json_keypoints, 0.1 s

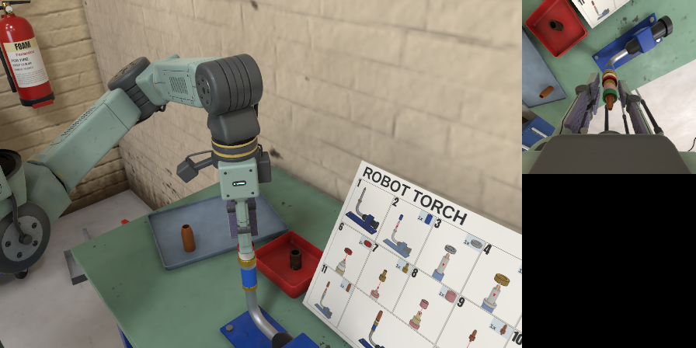R 438 -306 232, 0 0 -100, -79 -62 0, 31. Base. Camera -3 -650 673, 71 49 -51, 53 -84 -7
{"arm": {"points": [438.5, -305.5, 351.9, 458.0, -289.8, 231.8, 418.1, -321.3, 231.9]}, "base": [0.0, 0.0, 0.000]}

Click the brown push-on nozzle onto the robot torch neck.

{"arm": {"points": [438.2, -306.2, 351.7, 460.1, -288.6, 231.7, 415.8, -323.5, 231.8]}, "base": [-0.1, 0.0, 0.000]}
